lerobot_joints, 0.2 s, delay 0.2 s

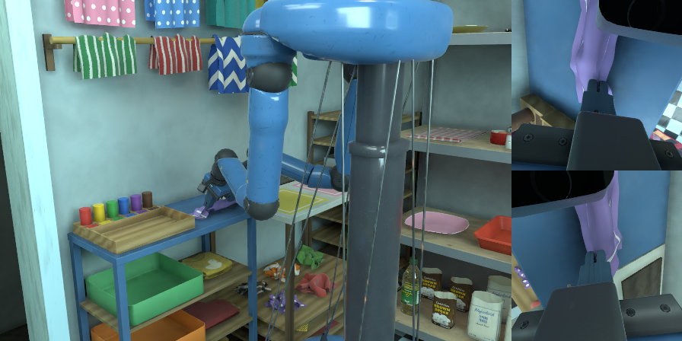R joints -20 1 107 -6 -75 -72, 535 -76 775, 54 9 -84, 84 0 54, 2. L joints -26 3 104 -9 -76 -66, 535 36 777, 54 -9 -84, -84 0 -54, 2. Torso joints 598. Base. Camera -748 1151 1323, 66 -71 -24, -73 -68 -1
{"right_j1.pos": -19.8, "right_j2.pos": 0.7, "right_j3.pos": 107.0, "right_j4.pos": -6.1, "right_j5.pos": -74.9, "right_j6.pos": -71.6, "right_grip.pos": 2, "left_j1.pos": -25.6, "left_j2.pos": 3.3, "left_j3.pos": 104.4, "left_j4.pos": -9.2, "left_j5.pos": -76.0, "left_j6.pos": -66.2, "left_grip.pos": 2, "t1.pos": 598.2, "forward.pos": 0.0, "left.pos": 0.0, "turn_left.pos": 0.0}

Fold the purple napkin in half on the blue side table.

{"right_j1.pos": -22.2, "right_j2.pos": -5.0, "right_j3.pos": 108.3, "right_j4.pos": -9.1, "right_j5.pos": -67.6, "right_j6.pos": -68.6, "right_grip.pos": 0, "left_j1.pos": -28.0, "left_j2.pos": -2.4, "left_j3.pos": 105.9, "left_j4.pos": -12.6, "left_j5.pos": -68.8, "left_j6.pos": -62.7, "left_grip.pos": 0, "t1.pos": 598.2, "forward.pos": -0.1, "left.pos": -0.2, "turn_left.pos": 0.0}
